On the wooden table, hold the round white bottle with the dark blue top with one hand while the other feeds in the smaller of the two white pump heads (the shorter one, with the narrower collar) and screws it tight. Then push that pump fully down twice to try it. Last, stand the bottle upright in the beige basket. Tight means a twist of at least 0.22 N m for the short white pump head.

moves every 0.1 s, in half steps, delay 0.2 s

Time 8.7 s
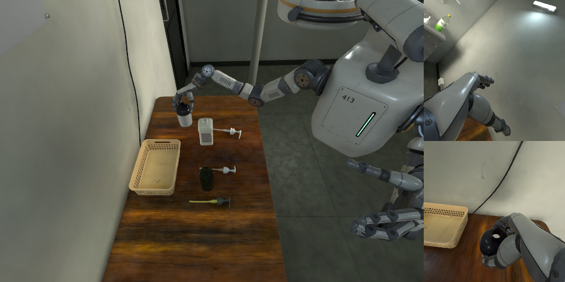C549 R456668447487585449403500524067t515508624i521588625m503591625r487587622l473586609e546647447 L559578293403500525525505597096t515512623i521394624m504394625r487393622l472396602e627646303

R500458500e500458500 L500460500e500460500
R500460500e500458500 L500460500e500460500
R500460500e500458500 L500460500e500460500
R500462500e500460500 L500462500e502462502
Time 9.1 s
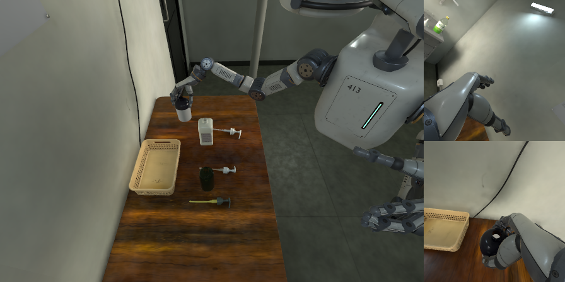C549 R456659447487585449403500524067t515508624i521588625m503591625r487587622l473586609e546637447 L559569293403500525525505597096t515512623i521394624m504394625r487393622l472396602e626637304

R500470500e502462498 L500470500e506468508
R500484500e502474498 L500484500e509482510
hold
hold
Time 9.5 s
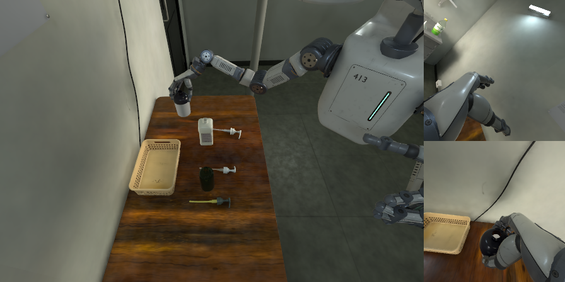C549 R456651448487585449403500524067t515508624i521588625m503591625r487587622l473586609e546630446 L559562293403500525525505597096t515512623i521394624m504394625r487393622l472396602e628631305

hold
hold
R502494498
R509478485500496500500
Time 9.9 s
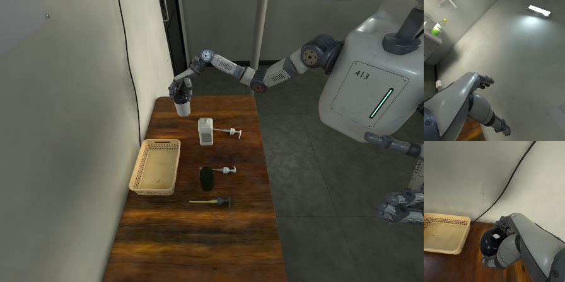C549 R456652447487585449403500524067t515508624i521588625m503591625r487587622l473586609e546630446 L559562293403500525525505597096t515512623i521394624m504394625r487393622l472396602e628631305

R521458473500492500500
R534442456500486500500
R545438442500480500500 L502504500
R554454429500476498500 L500524506500504498500
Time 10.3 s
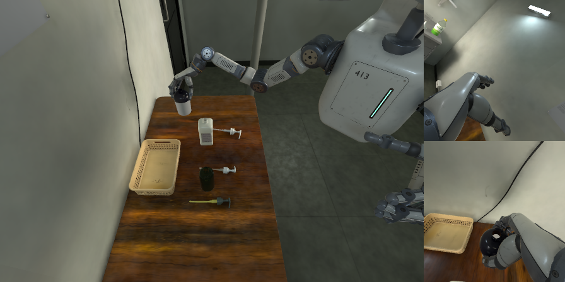C549 R459645443489585448402499520067t515508624i521588625m503591625r487587622l473587609e547630447 L559562293403500525525505597096t515512623i521394624m504394625r487393622l472396602e628631305

R560476419498472498500 L497550512498508496500
R564490413498470500500 L495576516498510496500
R566498412500470500500 L493592520498512496500
R566502412500468500500 L493598522498514494500
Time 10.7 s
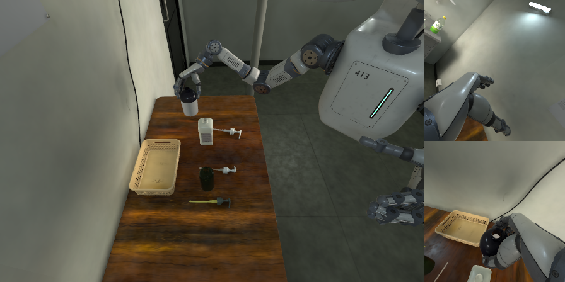C549 R472636425499585447400499500067t515508624i521588625m503591625r487587622l473587609e551634445 L558572295405503530530505595096t515512623i521394624m504394625r487393622l472396602e634637312

R564500415498468500500t498523498m502492500r501496500 L493600522496514494500
R562500415498470498500 L493600520496514494500
R564502413498470498500 L493600520498514492500
R564500413500470500500 L493600522498514492500
